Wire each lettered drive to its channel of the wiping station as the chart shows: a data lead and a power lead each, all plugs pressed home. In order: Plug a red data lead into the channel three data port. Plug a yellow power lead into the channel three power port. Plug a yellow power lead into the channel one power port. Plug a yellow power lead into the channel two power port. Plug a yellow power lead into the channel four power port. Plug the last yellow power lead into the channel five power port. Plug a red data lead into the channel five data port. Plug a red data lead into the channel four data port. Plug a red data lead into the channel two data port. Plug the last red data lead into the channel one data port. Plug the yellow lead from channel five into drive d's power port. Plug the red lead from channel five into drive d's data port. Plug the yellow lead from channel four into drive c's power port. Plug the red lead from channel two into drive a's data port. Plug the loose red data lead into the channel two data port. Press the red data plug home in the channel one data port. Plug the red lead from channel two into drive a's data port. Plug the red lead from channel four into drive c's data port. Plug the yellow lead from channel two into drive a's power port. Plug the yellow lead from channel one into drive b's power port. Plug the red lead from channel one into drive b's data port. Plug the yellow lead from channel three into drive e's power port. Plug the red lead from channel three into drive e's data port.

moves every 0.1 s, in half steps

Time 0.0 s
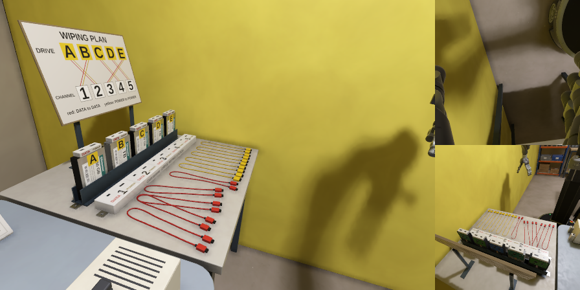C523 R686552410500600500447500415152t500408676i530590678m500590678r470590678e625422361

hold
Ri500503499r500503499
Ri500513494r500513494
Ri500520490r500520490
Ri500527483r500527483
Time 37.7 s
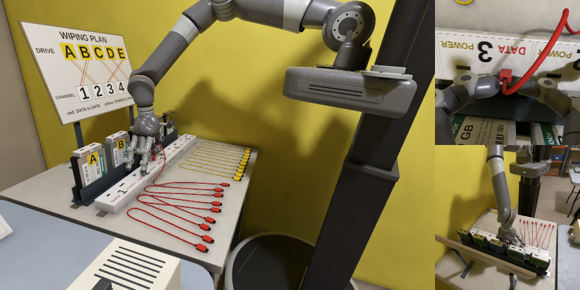C523 R442597443509600503474505404016t500479658i530615665m500518660r470615665e503457458

Ri500509493r500509493
hold
R500502500e501506504
R500506500i500501499r500502499
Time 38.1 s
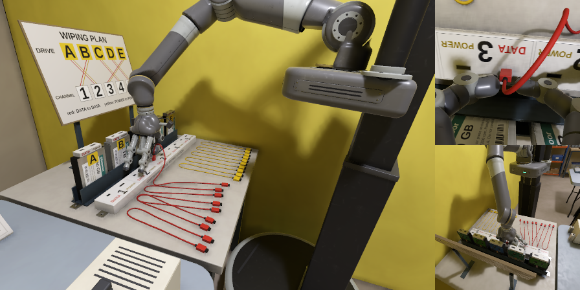C523 R442597443508600503474505404016t500479658i530624658m500518660r470624658e503457458

Ri500501499
hold
hold
R506490500500508500500t500494500m500506500r500501499
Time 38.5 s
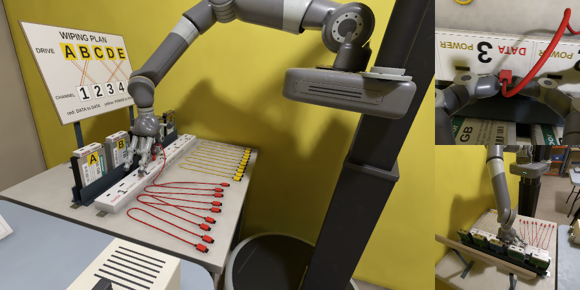C523 R442598443509600503474505404016t500479658i530624657m500518660r470624658e503458458

R514476499500522500500t500491501m500507500
R528456500499540503500t500493500
R539440500499554503500t500497500
R543428500497562503500
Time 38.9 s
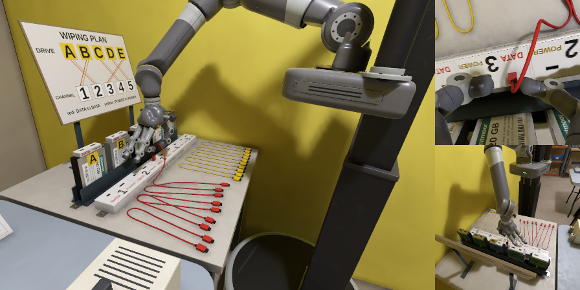C523 R449587443507600500443504418030t500472658i530624657m500525660r470623658e507447460

R547424499497566503500
R549426498498568501500
R551434497498568501500
R555448498499568503500
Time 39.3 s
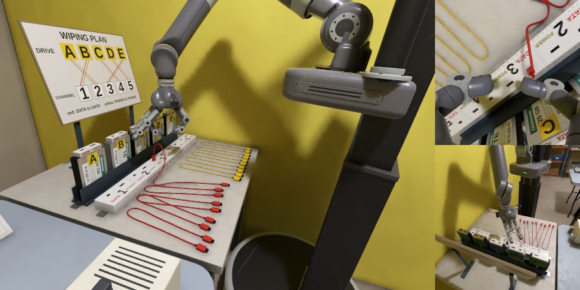C523 R460571442502600496409501459030t500472658i530625657m500525660r470623658e517427460

R562466499501566502500
R570484498500566500500
R576502496501568502500
R582522496501568502500
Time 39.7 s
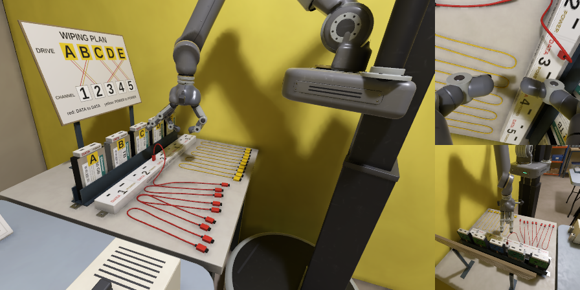C523 R476569442498600497401498510030t500472658i530625657m500525660r470623658e524414453

R588538496501566502500
R593546496503566501500
R592546494503568501500
R592546494503568501500
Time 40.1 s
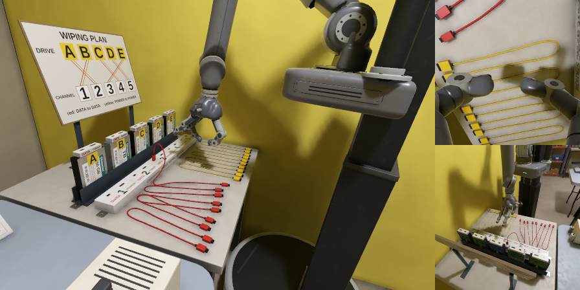C523 R496579440496600499420497559030t500472658i530625657m500525660r470623658e520413442

R591546497504566500500
R591546497504566499500
R591546497504566499500
R587546498504564500500e461552483
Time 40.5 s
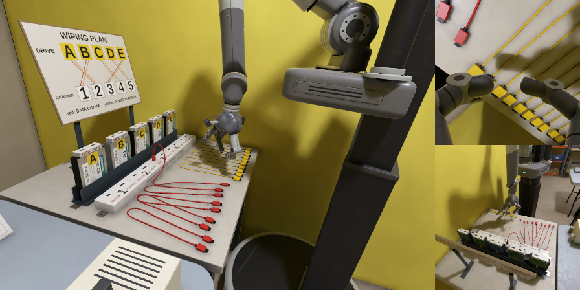C523 R517590440497600504460495592030t500472658i530625657m500525660r470623658e511421433

R581542498504558499500
R561530496502542499500
R535516497502526499500
R516508498502512499500
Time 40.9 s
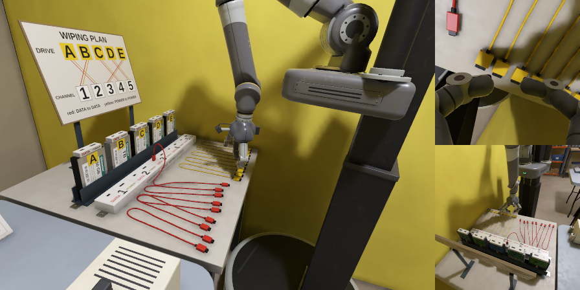C523 R528595440499600506488494599030t500472658i530625657m500525660r470623658e506430434

hold
hold
hold
R496508501500508500500
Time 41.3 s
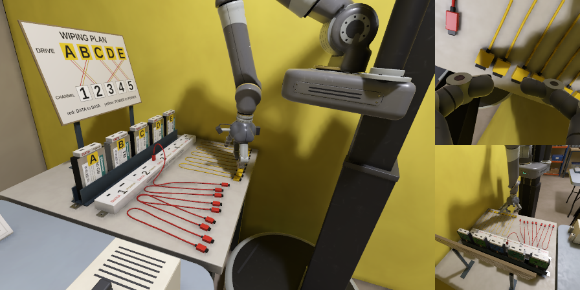C523 R528596440499600507489493599030t500472658i530625657m500525660r470623658e505431434

R492518501500518500500
R486532503500532500500
R483544507500542500500
R483548505498540501500
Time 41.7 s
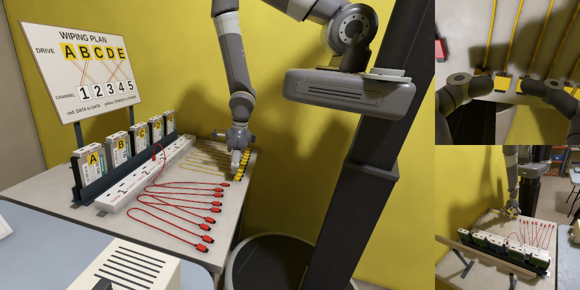C523 R525604440501600507515493599030t500472658i530625657m500525660r470623658e503437438

R486544503498532501500
R498532501500518500500
R508518499
R516508496
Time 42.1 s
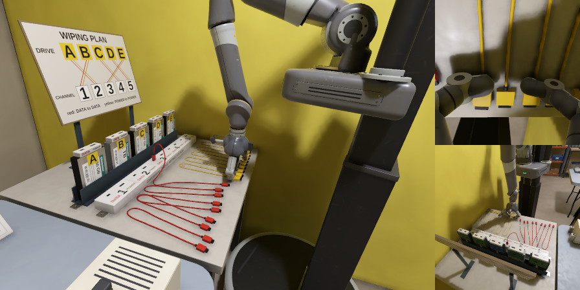C523 R525610440502600506527494596030t500472657i530625657m500525660r470623658e501445442

R522502496
R520502496
R514502497
hold
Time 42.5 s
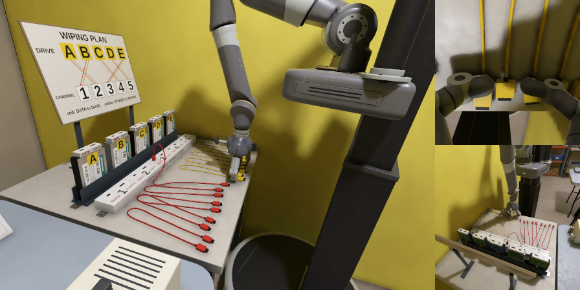C523 R528610440501600506527494596029t500473657i530625657m500525660r470623658e501446443

R504502499
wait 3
Rt500506501m500495500
hold
Rm500495500
Rt500503500m500495500
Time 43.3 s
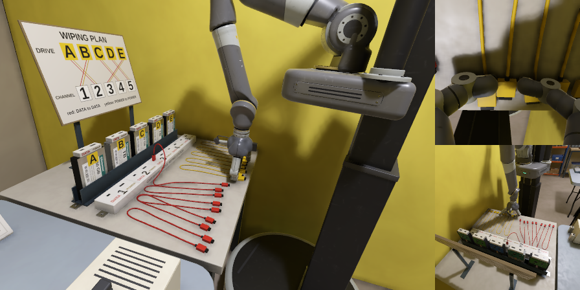C523 R528610439502600506527494596020t500477658i530625657m500521660r470623658e501446443

Rt500502500m500495500
Rt500500499m500496498r500501499
Rt500502499i500496503m500494497r500499501
Ri500494505r500498502
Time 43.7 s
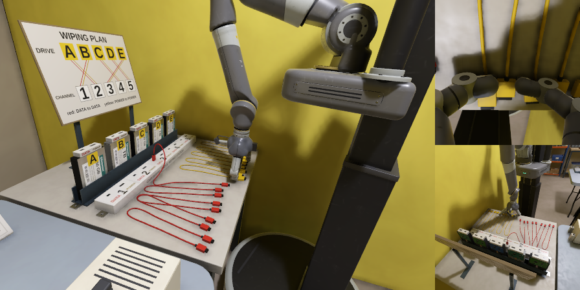C523 R528610439502600506527494596018t500477657i530623658m500518660r470623659e501446443

R501496502i500494505r500498502
R500484500500500500500i500495504
R500466500t500503499m500495498r500498501
R498444501500502500500t500504498i500497503m500494498r500498501
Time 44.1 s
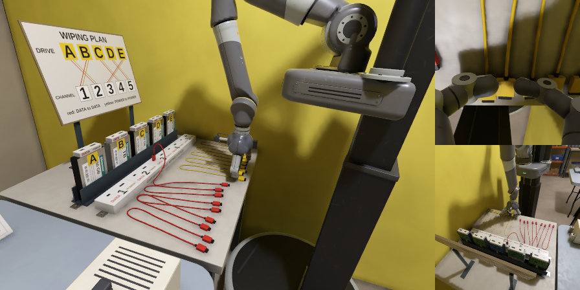C523 R528606440502600506527494596017t500477658i530617663m500517659r470619662e502442443

R496442501i500496503m500493497r500499501
R498458501
R500478500t500506497i500499501m500492496r500502498e509474484
R500492500i500497502m500491496e502490489
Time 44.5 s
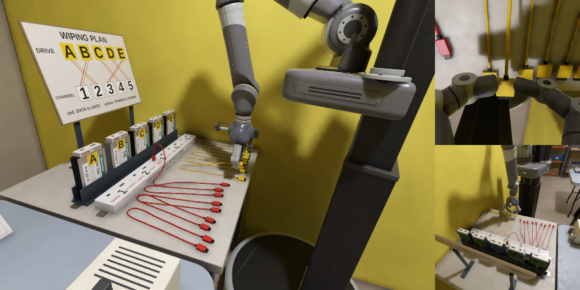C523 R528597440501600506528494596016t500477658i530614666m500517660r470617664e507431440

Rt500507497i500497502m500490495r500499501
Ri500499500m500489495r500495504
Rt500508496i500498501m500488494
R496498500500496500500t500509496i500496502m500487494r500498501
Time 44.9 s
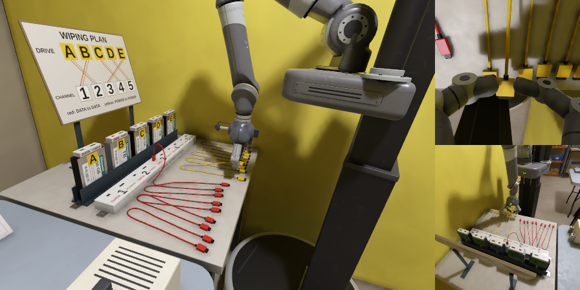C523 R528596440502600506528494596016t500478658i530611667m500517660r470614666e507431440

R488492502500486500500i500494504
R474482506502470499500i500494503m500486493r500499500
R459474510503452501500t500510495i500495503m500485492r500495503
R447466512501438502500i500496502m500484491r500492505
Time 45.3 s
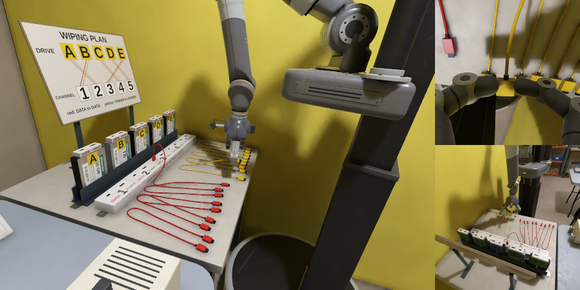C523 R522593441500600507505493600016t500478658i530604672m500517660r470611668e509426435

R441464514501432502500t500511494i500497502m500483491r500492505
R441462514503432501500i500497502m500483490r500493504
R442462512503432501500t500512494i500496502m500482490r500494503
R441462514501432502500
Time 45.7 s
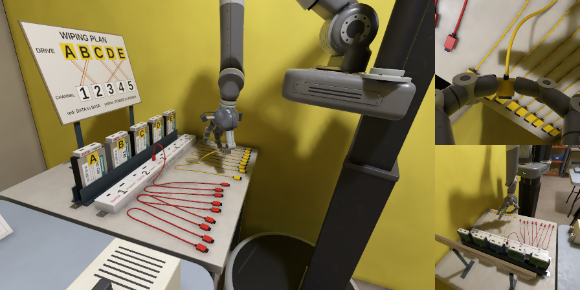C523 R509584444495600507453492588016t500478659i530600674m500517660r470602673e514417431

R442464516501432502500t500513493i500496502m500481489r500495502
R442464516501430502500
R440466512499430503500i500497501r500496502
R441474514499432503500
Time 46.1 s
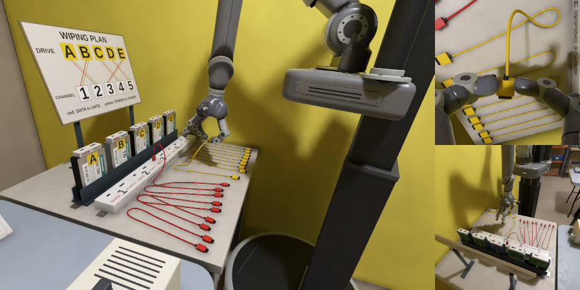C523 R496576447491600503414491551016t500478659i530596676m500517660r470597675e522411439

R440482517499432503500
R439492515498432501500
R441500514496434501500
R440508517497432503500e520548602
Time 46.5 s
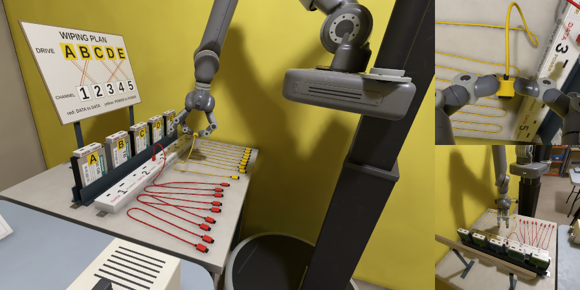C523 R484574449490599498401490506016t500478659i530595676m500517660r470596676e527414458

R440516517497430503500e513560594
R439522515496432501500e506570581
R440524512496432501500e501574568
R440522512496432501500e496574555
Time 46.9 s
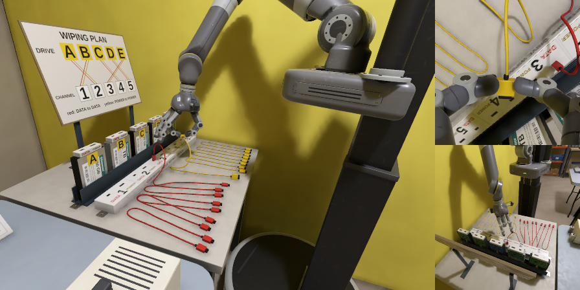C523 R469578453493599489415489449016t500478659i530595676m500517660r470596676e529429476

R439520515497432503500e489576543
R439522515499430503500e481574529
R440524512498430501500
R450524509497436497500
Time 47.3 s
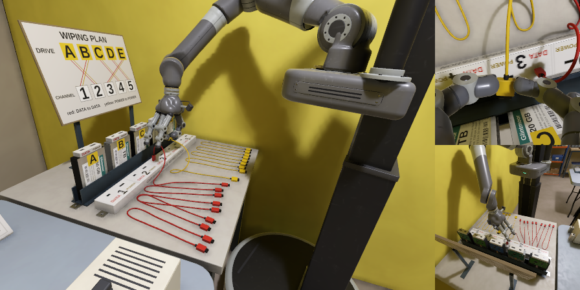C523 R456583456500599485453487413016t500478659i530595676m500517660r470596676e525446484

R469526503495442491500
R502530495490454480500
R543534483484470465500
R564540477484482459500
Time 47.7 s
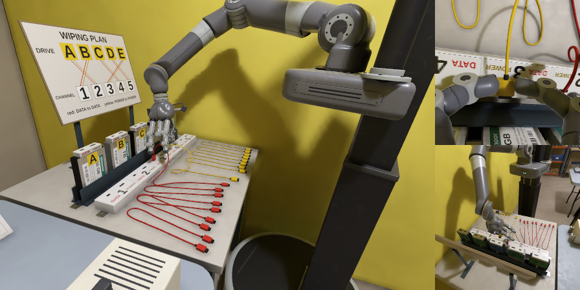C523 R457590455522595479484483403016t500478659i530595676m500517660r470596676e517461481

R565544479487486462500
R544546485494490472500
R515546494498496488500
R494530502502502499500
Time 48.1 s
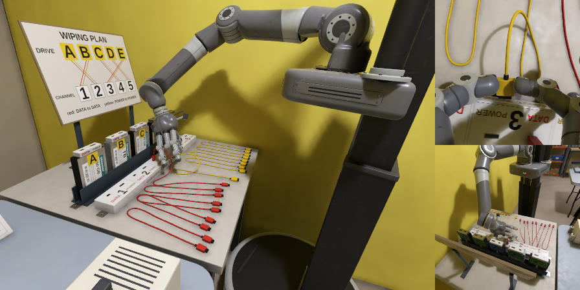C523 R466600452542588475487479403016t500478659i530595676m500517660r470596676e511474476

R483506507505506509500
R481490505508508516500
R481486507512510519500e521460522
R481484507513512523500e525456525
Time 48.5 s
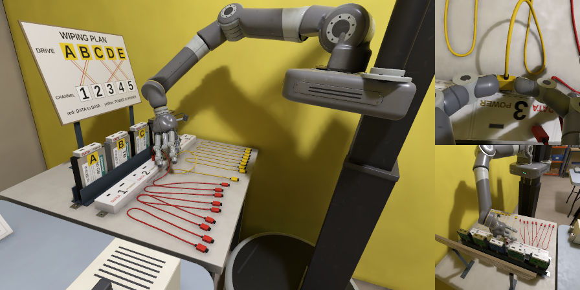C523 R463600453534592478484482403016t500478659i530595676m500517660r470596676e514470478

R483484505514514525500
R484484504511514523500
R486482503510510520500
R486480503507508512500
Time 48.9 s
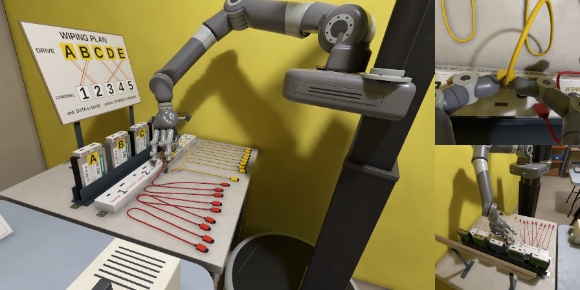C523 R459596454514598486477489403016t500478659i530595676m500517660r470596676e518460481

R483478505507504506500
R471482509509502501500
R456488513513504499500
R456494513512504498500
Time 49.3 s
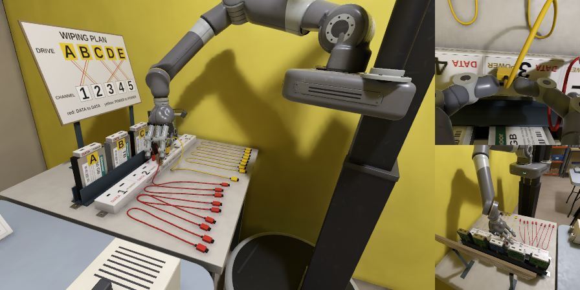C523 R452592456511599492474495404016t500478659i530595676m500517660r470595676e515456477

R468496510510504498500
R483498507
hold
hold
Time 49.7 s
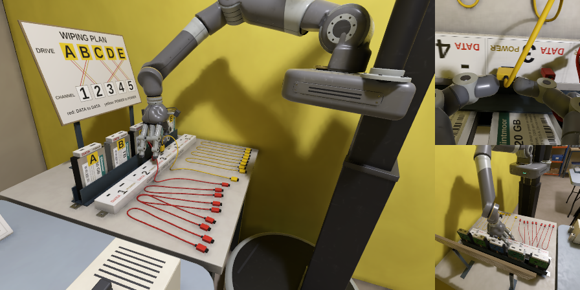C523 R447592458512599496472500404016t500478659i530595676m500517660r470595676e512458473

R499500498
hold
R500504500504500505500
R502510499508502514500
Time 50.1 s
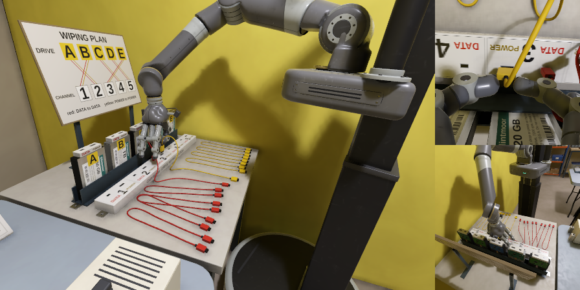C523 R447592458510599498472501404016t500478659i530595676m500517660r470595676e512457473

R502510499508502516500
R500508500
R497506499
hold
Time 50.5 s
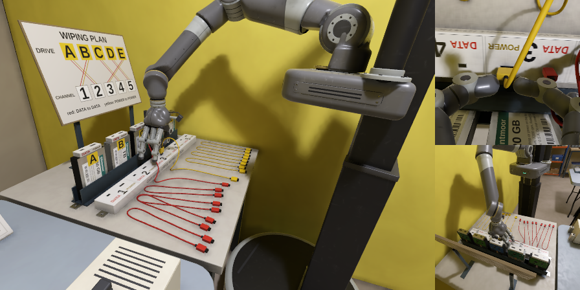C523 R447594458503600501471502404016t500478659i530595676m500517660r470595676e512455472

hold
hold
R501500502
R501502502
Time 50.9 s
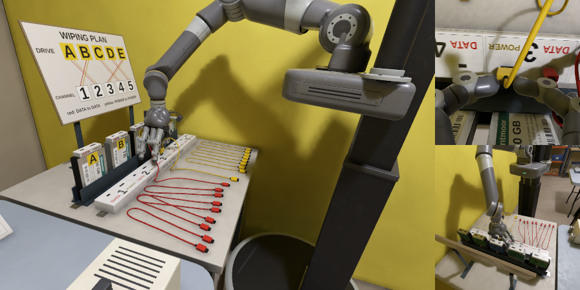C523 R447594458503600501471502404016t500478659i530595676m500517660r470595676e512455472

R501504502
R498504501
R498506501
R498508501
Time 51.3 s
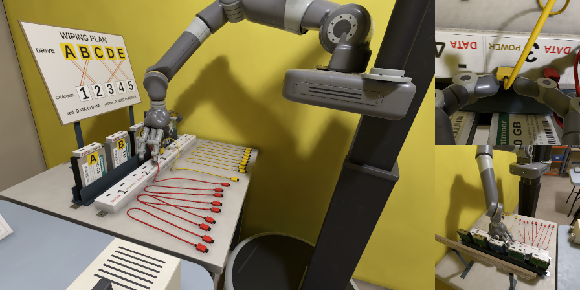C523 R447595458503600501471502404016t500478659i530595676m500517660r470595676e512455472

R500510500
R502512499
R502516499
R501520497
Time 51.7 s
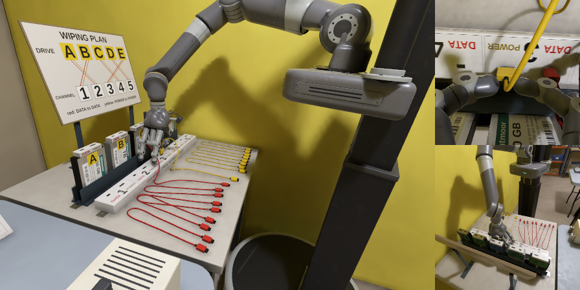C523 R446596458503600501471502404016t500478659i530595676m500517660r470596676e512456472

R504522499
R506522498
hold
hold
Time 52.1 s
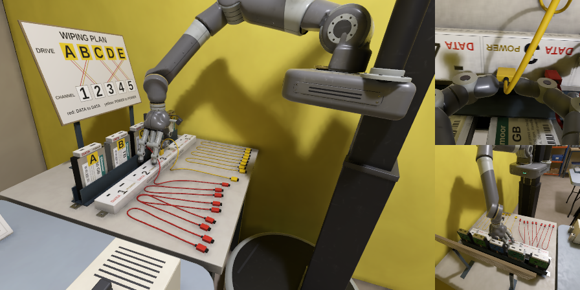C523 R446597458503600501471502404016t500478658i530595676m500517660r470596676e511457472

hold
hold
R502506499
R502500499m500480490
R502498499t500510495i500507497m500486493r500507497
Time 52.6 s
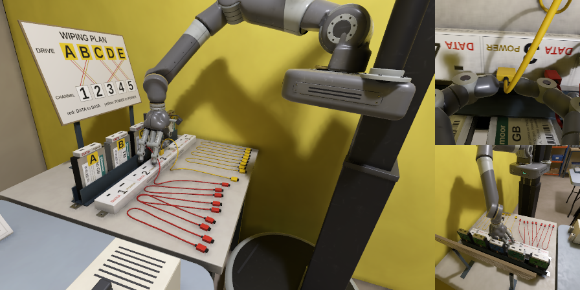C523 R446597458503600501471502404016t500478659i530595676m500517660r470596676e512457472

Rt500503497i500516491m500497497r500517491
R500500500t500498499i500524485m500505499r500517490
Rt500497499i500517489m500506500r500517488
Ri500512491m500506501r500515488
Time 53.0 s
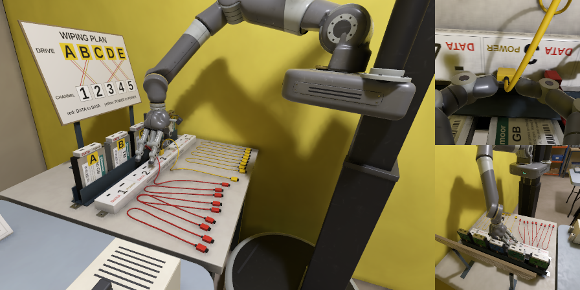C523 R447597458503600501471502404021t500476658i530618662m500520659r470616664e512457472

Ri500508494m500506501r500511491
hold
Rm500504501
hold
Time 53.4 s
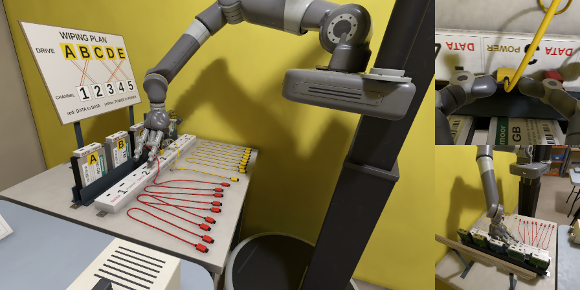C523 R447597458503600501471502404025t500475657i530625657m500523660r470625657e511457472

hold
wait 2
R500498500m500501500
R500496500
hold
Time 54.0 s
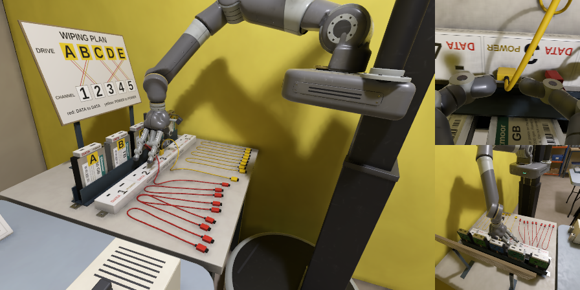C523 R447596458503600501471502404026t500475658i530625657m500524660r470625657e512456472

Rm500501501
hold
Rm500500501
hold
R501496497500504500500t500497500m500503500
R502488495500514500500m500504500
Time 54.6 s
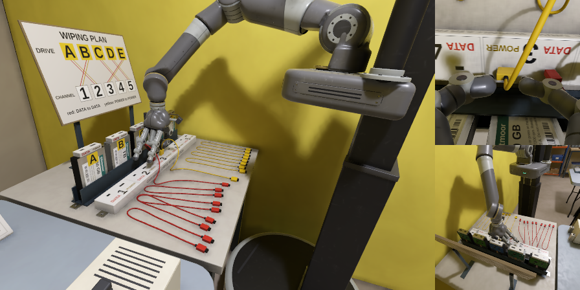C523 R447596457503600501469502405027t500474658i530625657m500524661r470625657e512456472

R505474492498528501500
R508454486498546501500m500503500e513460501
R512440480498560501500e516446498
R514434480498566501500m500500499e518438491
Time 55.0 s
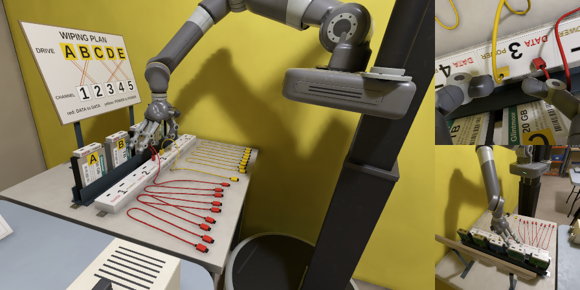C523 R450586453503600499437501423032t500472657i530625657m500527660r470620660e514447471

R508430482499570503500m500499499e519434484
R499426487500576504500r500506495e523432482
R497428493500582504500m500499500r500508494e526434484
R519444488496580501500r500509492
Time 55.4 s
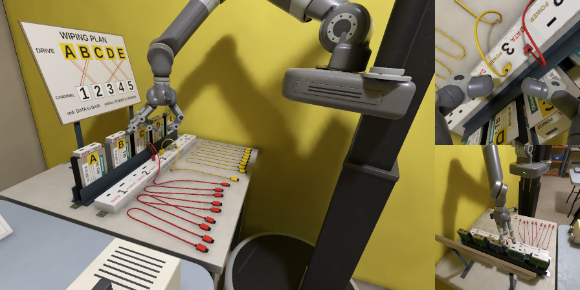C523 R451572450500600499408500460031t500472658i530625657m500526660r470620660e519432467

R538460487498574501500r500505495
R550478491501572502500r500504497
R563496497501572502500r500502499
R579514504498572501500
